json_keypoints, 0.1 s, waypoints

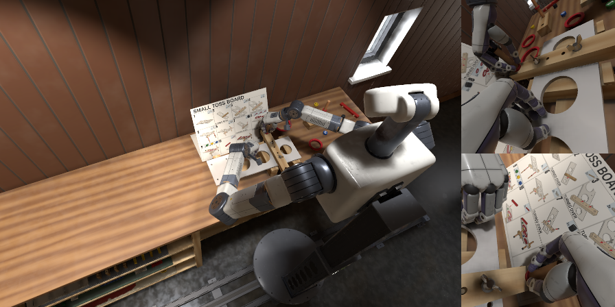R 577 -23 114, 2 0 -100, 64 77 1, 8, tips 15 33 124, 24 54 125, 6 59 125, -10 43 56, -22 42 51. L 481 111 81, 6 -9 -99, -50 86 -11, 13, tips 15 -33 124, 21 -61 126, 4 -61 125, -13 -62 122, -27 -64 109. Base. Camera -200 616 1362, 48 -27 -84, -40 -91 6
{"right": {"points": [575.0, -22.6, 234.1, 567.9, -33.9, 114.0, 586.1, -12.1, 114.2], "thumb": [14.8, 33.4, 124.3], "index": [24.0, 54.2, 125.3], "middle": [5.9, 59.5, 125.2], "ring": [-9.9, 43.0, 56.2], "little": [-21.8, 41.8, 50.6]}, "left": {"points": [473.6, 122.2, 199.8, 472.6, 125.6, 78.7, 489.1, 97.0, 82.3], "thumb": [15.1, -32.7, 124.4], "index": [21.1, -60.9, 125.9], "middle": [4.4, -61.0, 125.1], "ring": [-12.7, -61.8, 121.9], "little": [-27.2, -63.9, 109.4]}, "base": [0.0, 0.0, 0.000]}

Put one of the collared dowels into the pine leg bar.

{"right": {"points": [578.6, -22.9, 232.2, 568.4, -35.1, 112.2, 588.6, -11.0, 112.1], "thumb": [14.6, 31.1, 124.2], "index": [23.9, 56.5, 125.2], "middle": [5.9, 62.6, 125.0], "ring": [-10.1, 42.9, 56.0], "little": [-21.5, 41.8, 50.5]}, "left": {"points": [472.3, 123.0, 190.6, 469.2, 129.5, 69.1, 489.0, 94.7, 73.4], "thumb": [13.4, -26.5, 125.9], "index": [21.1, -61.1, 125.3], "middle": [4.4, -60.8, 124.4], "little": [-27.0, -63.8, 109.4]}, "base": [0.3, 0.2, 0.000]}
